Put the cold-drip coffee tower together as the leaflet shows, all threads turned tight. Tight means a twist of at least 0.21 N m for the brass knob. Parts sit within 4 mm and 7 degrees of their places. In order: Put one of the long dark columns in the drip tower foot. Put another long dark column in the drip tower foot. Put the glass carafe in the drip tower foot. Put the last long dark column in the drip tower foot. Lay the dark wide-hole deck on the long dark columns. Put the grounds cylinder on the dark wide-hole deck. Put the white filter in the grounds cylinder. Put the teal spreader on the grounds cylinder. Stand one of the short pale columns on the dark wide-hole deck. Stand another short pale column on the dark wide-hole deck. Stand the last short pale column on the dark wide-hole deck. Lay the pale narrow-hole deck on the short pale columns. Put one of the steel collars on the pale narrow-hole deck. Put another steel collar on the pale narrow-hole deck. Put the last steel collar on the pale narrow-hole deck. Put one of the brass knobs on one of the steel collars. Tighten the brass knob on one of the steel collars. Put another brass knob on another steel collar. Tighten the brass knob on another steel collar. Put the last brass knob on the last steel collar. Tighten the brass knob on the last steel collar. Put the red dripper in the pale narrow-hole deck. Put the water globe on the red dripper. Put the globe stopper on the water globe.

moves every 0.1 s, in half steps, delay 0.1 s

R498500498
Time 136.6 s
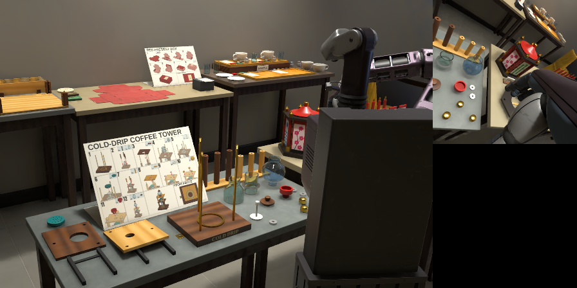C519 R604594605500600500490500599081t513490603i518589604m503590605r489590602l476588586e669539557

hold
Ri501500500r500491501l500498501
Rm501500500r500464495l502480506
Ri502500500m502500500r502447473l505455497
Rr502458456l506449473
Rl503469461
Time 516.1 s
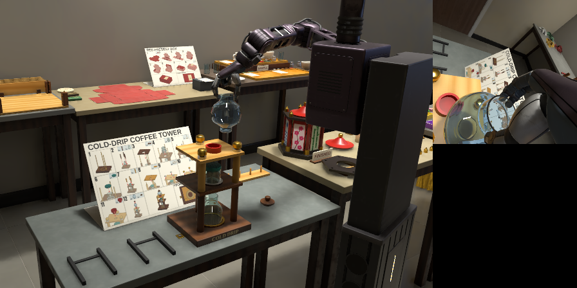C519 R511576600501600500400501502043t513511605i520566605m505566605r491535547l482535543e577529650

R466520445500484502500
R483534471500492500500
R496530489
R502516498
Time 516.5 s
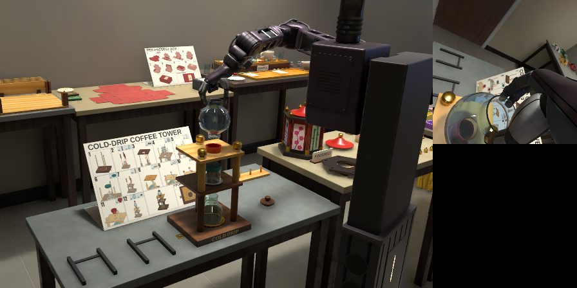C519 R505580591501600500400501492043t513511605i520566605m505566605r491535547l482535543e570532646

R502504500500500502500
hold
hold
hold
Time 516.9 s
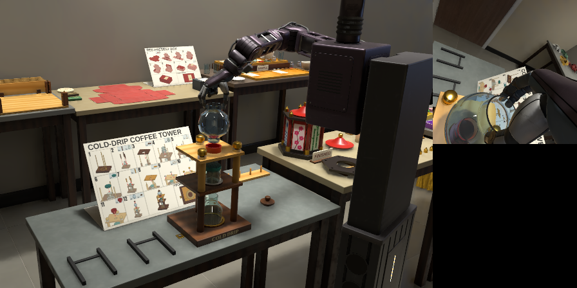C519 R505582591500600500400500492043t513511605i520566605m505566605r491535547l482535543e570533647

R502502498502500502500
R502508498507500503500
R499510496
R499510496
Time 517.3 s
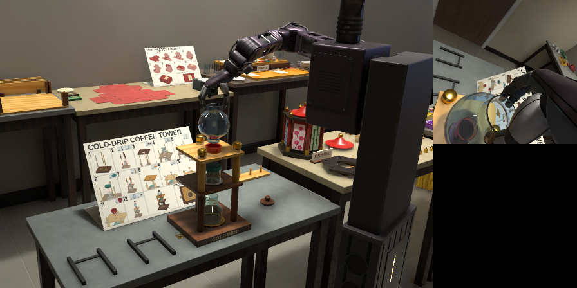C519 R505583591499600502400499492043t513511605i520566605m505566605r491535547l482535543e570534646

R499510496
R502512498
R501512496
R502510498
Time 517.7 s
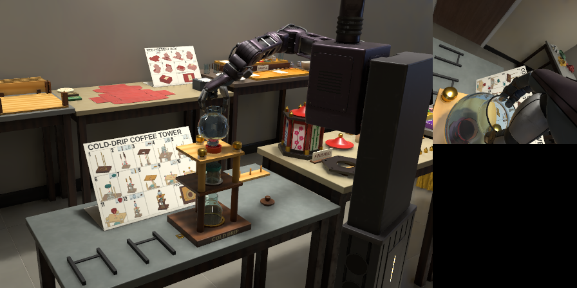C519 R505585591499600503400499492043t513511605i520566605m505566605r491535547l482535543e570535646

R499510496
R500510498
R500510498i498488498m500489496r500501500
R502510498
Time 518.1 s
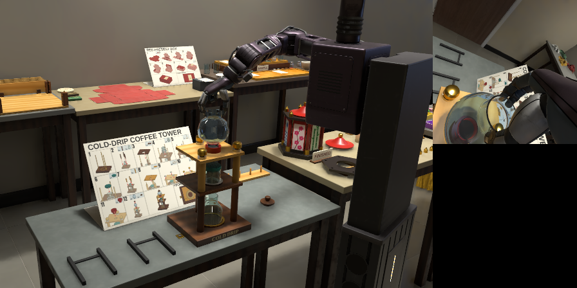C519 R505588591499600503400499492043t513511605i520566605m505566605r491535547l482535543e569537646

R501506496
hold
hold
R500500498t501511499i500494500m500495499
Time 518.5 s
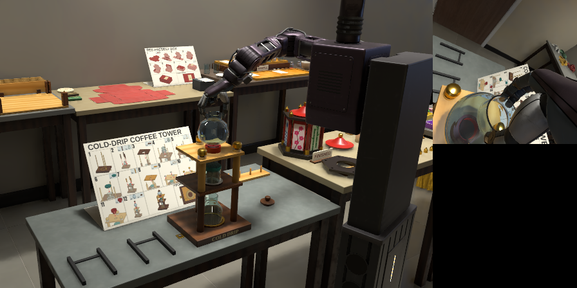C519 R505589591499600503400499492043t513510605i519567605m505566605r491536547l482535543e569538646

R500500498500502500500t500501500i500499500m500499500
R500500498500504500500t500498500i500502500m500502500
R501500496502504500500t500496500i500504500m500504500
R501500496502504500500t500491500i500511500m500511500r500500501l500500501
R499498496500504500500t500488500i500513500m500513500r500499504l500499503
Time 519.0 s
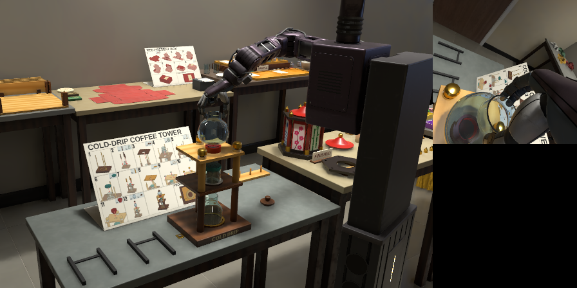C519 R505589591499600503400499494054t513505605i519572606m505571605r491536547l482535543e569538646

R500482498t500492500i500509500r500499503l500499502
R500468498t500497500i500503500m500504500r500499505l501499504
R502462498r500499504l500500503
R502468498t500501500r500499504
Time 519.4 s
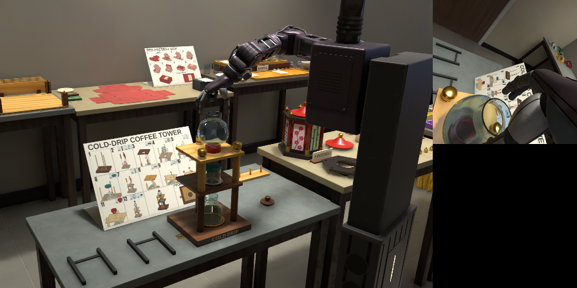C519 R505584591499600503400499496071t513497605i519581606m505580605r491534553l482533548e569535646

R499480496r500500502l500500501
R499492496l500500501
Rr500500501
hold
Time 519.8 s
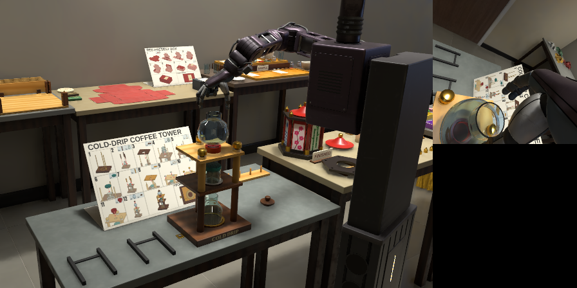C519 R505582591499600503400499496070t513498605i519581606m505580605r491534555l481534549e569533646

Rl501500501
R502490500t500511500i500489500m500488500l501499501e504484499
R503472504500502500500e508474501
R510474521500506500500t500510500i501490500m500489500
R520498545500512500500t500503500i501497500
